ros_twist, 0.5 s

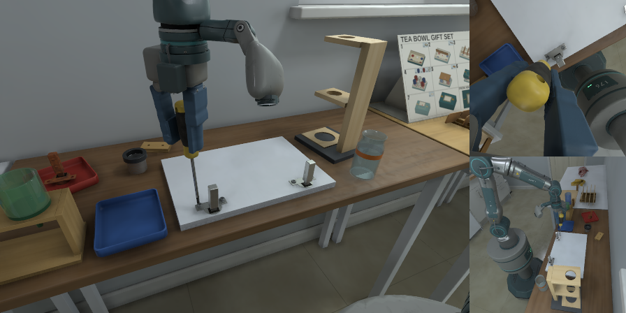R 450 78 167, 0 0 -100, -83 -55 0, 30. Base. Camera 88 210 378, 73 -43 -53, -50 -86 1

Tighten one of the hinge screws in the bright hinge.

twist: {linear: {x: 0.000, y: -0.001, z: -0.021}, angular: {x: 0.00, y: 0.00, z: -0.14}}
gripper: {position: 0.020}
cmd_vel: {linear: {x: 0.000, y: 0.000}, angular: {z: 0.000}}
